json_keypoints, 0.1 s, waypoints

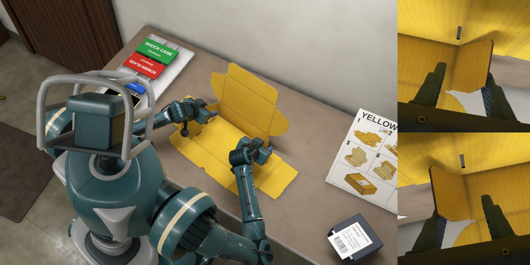R 529 -137 65, 75 4 -66, -5 100 1, 46. L 531 118 60, 74 -4 -67, 5 100 0, 46. Base. Camera -171 -498 1366, 38 37 -84, 65 -76 -4
{"right": {"points": [438.8, -142.6, 144.3, 530.6, -170.3, 65.0, 527.2, -104.1, 65.5]}, "left": {"points": [442.1, 123.2, 140.9, 532.5, 151.4, 60.0, 528.9, 85.2, 60.2]}, "base": [0.0, 0.0, 0.000]}

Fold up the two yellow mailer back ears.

{"right": {"points": [407.6, -172.1, 177.1, 505.6, -188.9, 99.5, 481.6, -115.8, 91.9]}, "left": {"points": [411.2, 154.7, 174.2, 507.9, 171.0, 95.0, 483.3, 98.0, 87.7]}, "base": [0.4, 0.5, 0.000]}
